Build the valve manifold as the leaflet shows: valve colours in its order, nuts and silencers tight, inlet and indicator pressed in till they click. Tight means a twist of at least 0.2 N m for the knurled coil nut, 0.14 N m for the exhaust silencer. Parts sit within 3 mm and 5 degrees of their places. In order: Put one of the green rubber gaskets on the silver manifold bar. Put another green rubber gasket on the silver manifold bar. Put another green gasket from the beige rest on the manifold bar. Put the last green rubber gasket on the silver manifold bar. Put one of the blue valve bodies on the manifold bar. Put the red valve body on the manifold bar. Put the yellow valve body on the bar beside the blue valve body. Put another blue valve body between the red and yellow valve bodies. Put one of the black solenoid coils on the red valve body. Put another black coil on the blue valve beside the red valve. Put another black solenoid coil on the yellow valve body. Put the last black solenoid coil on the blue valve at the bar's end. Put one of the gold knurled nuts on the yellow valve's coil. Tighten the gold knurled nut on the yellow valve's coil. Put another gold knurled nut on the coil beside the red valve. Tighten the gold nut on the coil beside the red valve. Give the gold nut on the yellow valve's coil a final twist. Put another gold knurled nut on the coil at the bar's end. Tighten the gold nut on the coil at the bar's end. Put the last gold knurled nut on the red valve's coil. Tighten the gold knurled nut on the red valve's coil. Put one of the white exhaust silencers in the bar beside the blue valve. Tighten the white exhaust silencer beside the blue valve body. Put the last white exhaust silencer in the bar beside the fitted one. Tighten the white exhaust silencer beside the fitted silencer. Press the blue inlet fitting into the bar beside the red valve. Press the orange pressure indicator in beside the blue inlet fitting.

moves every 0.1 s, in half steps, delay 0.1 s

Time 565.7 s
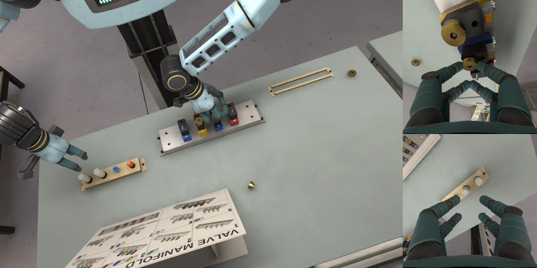C563 R388651305500600500406500535033t518476631i519525631m481525631r481476631e326593350 L494663343544590498504500600020t520518630i519482631m481494626r481506627e531577370

L502500502500496500500t500504500i500495500m500496500r500505500
Lt499508501i500493500m500487503r500513503
Lt499509501i500495500m500485504r500514504
Lt499503500m500487503r500513503
Lm500491502
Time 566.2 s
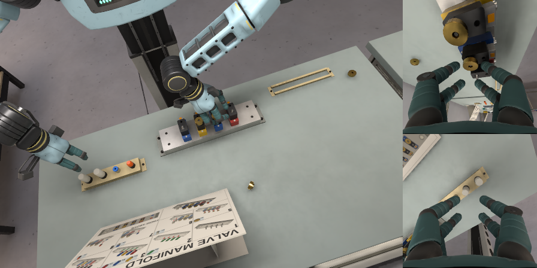C563 R388651305500600500406500535033t518476631i519525631m481525631r481476631e326593350 L494663342544590499502500600037t519528631i519475631m481481629r481519630e531577370

Lt500498500r500505501
L498498502498498500500m500497501
L482496499498486500500
L466492496500472500500
L452492492500460500500m500499500r500501500
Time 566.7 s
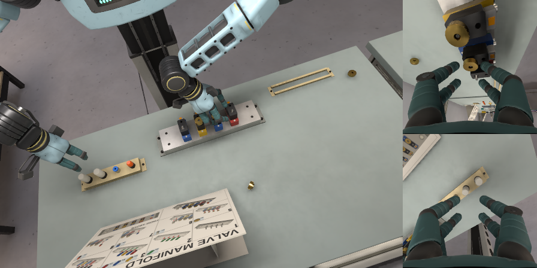C563 R388651305500600500406500535033t518476631i519525631m481525631r481476631e326593350 L492663342544590501498500600035t519526631i519474631m481475631r481525631e531577369

L448496492500456500500
L446502492500456502500
L450506494500458502500
L466506498500472502500
L484502499498484500500
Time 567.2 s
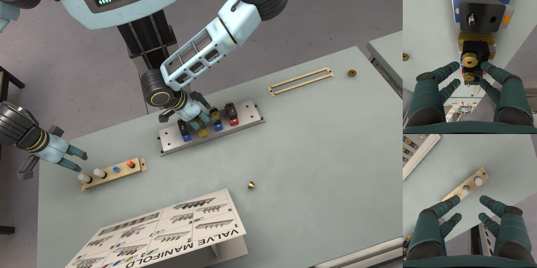C563 R388651305500600500406500535033t518476631i519525631m481525631r481476631e326593350 L481663340541590515467500594035t519526631i519474631m481474631r481526631e522581364

L496500502498496500500
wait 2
L502500502
hold
L504500502
hold
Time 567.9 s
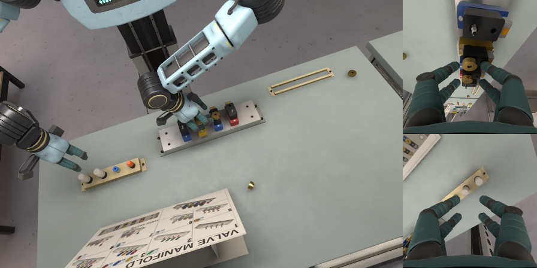C563 R388651305500600500406500535033t518476631i519525631m481525631r481476631e326593350 L480663340541590516464500593035t519526631i519474631m481474631r481526631e520582363

L504498502
hold
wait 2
L500500502
L500500502500498500500
hold
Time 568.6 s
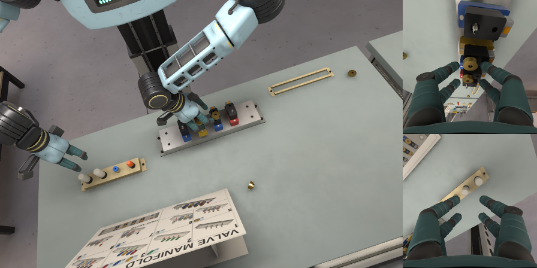C563 R388651305500600500406500535033t518476631i519525631m481525631r481476631e326593350 L480663340541590516464500593035t519526631i519474631m481474631r481526631e520582364

L500500502
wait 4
L500498504
hold
hold
hold
Lt500494500i500506500m500506500r500494500
Lt500488500i500512500m500512500r500488500
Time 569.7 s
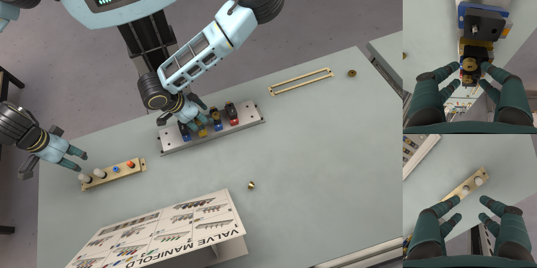C563 R388651305500600500406500535033t518476631i519525631m481525631r481476631e326593350 L480663340541590516463500593035t519526631i519474631m481474631r481526631e520583363

Lt500488500i500512500m500512500r500488500
Lt500497499i500505499m500505499r500495499
Lt500489495i500519492m500516493r500484493
Lt500479489i500533482m500528484r500472484
Lt500475486i500538476m500531479r500469479
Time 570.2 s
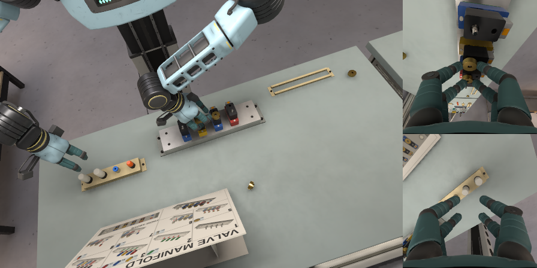C563 R388651305500600500406500535033t518476631i519525631m481525631r481476631e326593350 L480663340541590516463500593019t519518631i519482631m481492628r481508628e520583363

Lt500476487i500537477m500522484r500478484
Lt499474487i500539476m500524484r500476484
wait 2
L502498500500524502500
L502498498500544502500
L502496498500544500500
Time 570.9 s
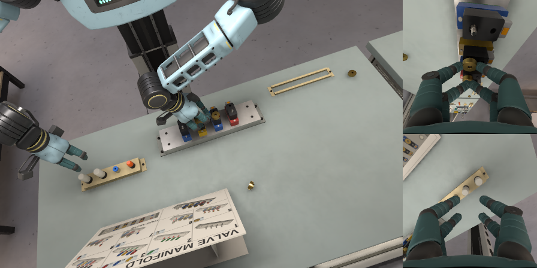C563 R388651305500600500406500535033t518476631i519525631m481525631r481476631e326593350 L480664340541590514469500595018t518517630i519482631m481495626r481505626e520582363

hold
hold
hold
hold
L500498500500510502500
L500498500500518502500
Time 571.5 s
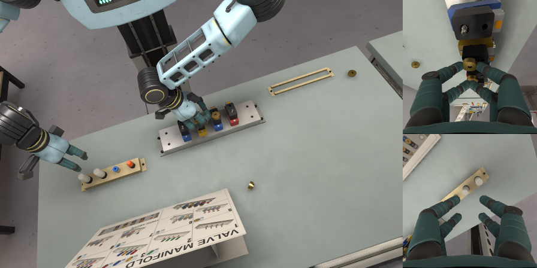C563 R388651305500600500406500535033t518476631i519525631m481525631r481476631e326593350 L480663339544590507484500599018t518517630i519482631m481495626r481505626e519581363

hold
L502498500500510500500
Lt500474488i499539475
L500498502
hold
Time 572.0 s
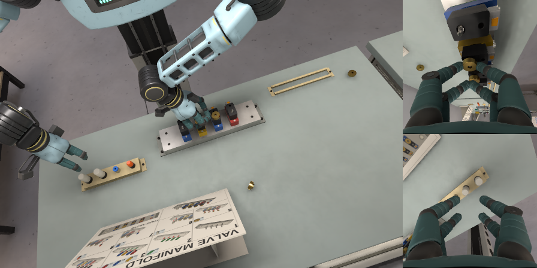C563 R388651305500600500406500535033t518476631i519525631m481525631r481476631e326593350 L480664339544590504492500600018t518517630i519482631m481495626r481505626e520580363

hold
L500498500500510500500
L500498500500516500500
L500498500500516500500
hold
hold
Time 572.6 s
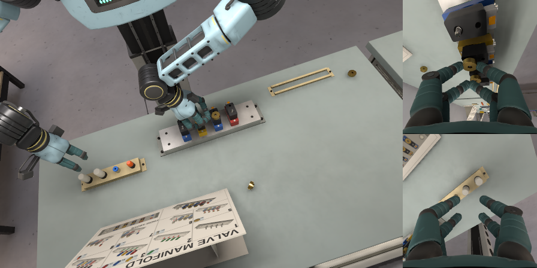C563 R388651305500600500406500535033t518476631i519525631m481525631r481476631e326593350 L480663339544590501497500600018t519517630i519483631m481495626r481505626e520580363

hold
L500498500498512502500
L500498500498522502500
L500498500500520500500
L500498500500512500500
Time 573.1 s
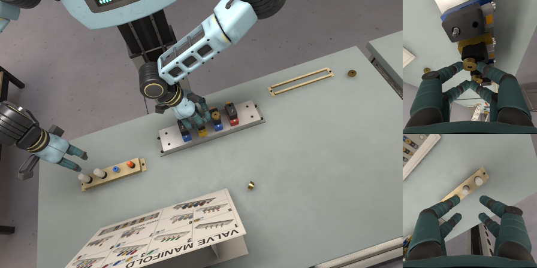C563 R388651305500600500406500535033t518476631i519525631m481525631r481476631e326593350 L480663339544590498505500600018t519517630i519483631m481495626r481505626e520579363

hold
hold
hold
L500498500500514500500
L500498498500524500500
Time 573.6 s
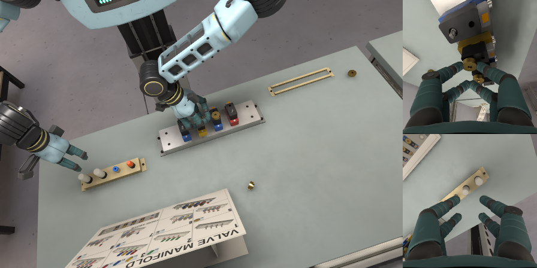C563 R388651305500600500406500535033t518476631i519525631m481525631r481476631e326593350 L480663338544590496510500600018t519517630i519483631m481495626r481505626e520579363

L500498498500524500500
L500498500
hold
hold
L500498500500514500500
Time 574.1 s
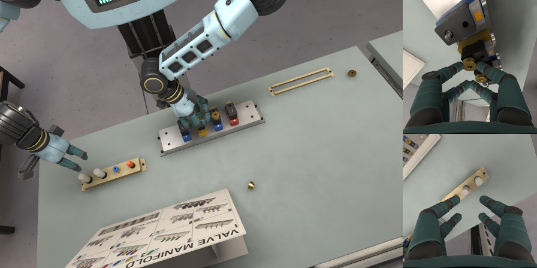C563 R388651305500600500406500535033t518476631i519525631m481525631r481476631e326593350 L480663338543590491521500598018t519517630i519483631m481495626r481505626e521578364

L500498498500526500500
L500498500500526500500
L500498500i499539475
hold
hold
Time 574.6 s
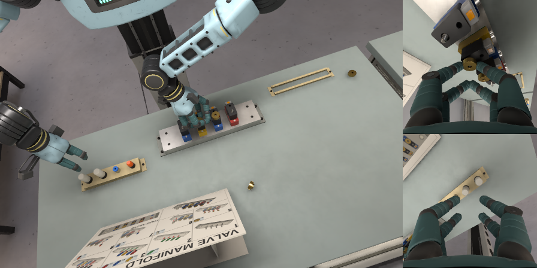C563 R388651305500600500406500535033t518476631i519525631m481525631r481476631e326593350 L480663338542590486533500594018t519517630i519483631m481495626r481505626e521577364

L500498500498514502500
L498498498498526502500
L498498498500524500500
L500498500500514500500
L500498500500506500500
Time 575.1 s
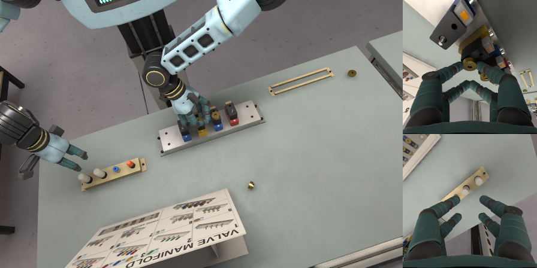C563 R388651305500600500406500535033t518476631i519525631m481525631r481476631e326593350 L480663337540590481543500590018t519517630i519483631m481495626r481505626e522576364

Li499539474
hold
L500498500500504500500
L498498500500514500500
L498498498500524500500
L498498500500524500500
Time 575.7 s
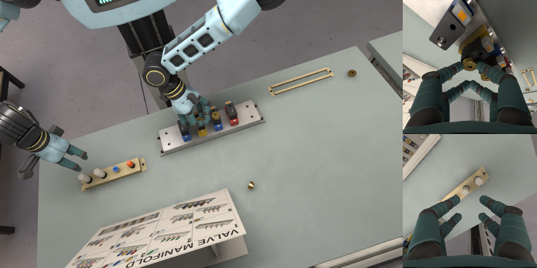C563 R388651305500600500406500535033t518476631i519525631m481525631r481476631e326593350 L480663337539590480546500589018t519517630i519483631m481495626r481505626e522575364

hold
hold
hold
L500498500500498502500t499480492i499532483m500519489r500481489
Lt500493498i500512496m500507497r500493497
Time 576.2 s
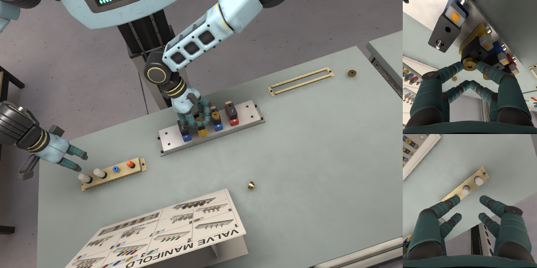C563 R388651305500600500406500535033t518476631i519525631m481525631r481476631e326593350 L480663337537590477554499584018t519517630i519483631m481495626r481505626e523574365

L500498502498496500500t500501500i500499500m500499500r500501500
L500498502498496500500t500503500i500497500m500497500r500503500
Lt500504500i500495500m500496500r500505500
Lt499508500i500492500m500487502r500513502
Lt499508500i500494500m500485503r500515503
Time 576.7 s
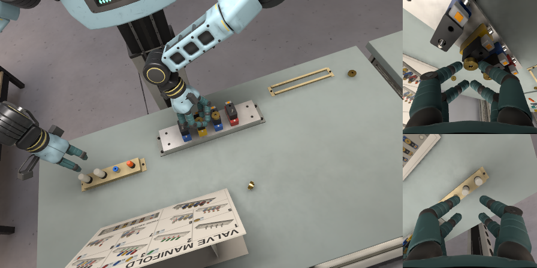C563 R388651305500600500406500535033t518476631i519525631m481525631r481476631e326593350 L479663337537590477552500585027t520522631i519479631m481491627r481509627e523574364

Lt499503500m500487503r500513503
Lt500499500m500492502r500508502
L502496504m500495501r500505501
L502484502m500497501r500503501
L502468500500498500500
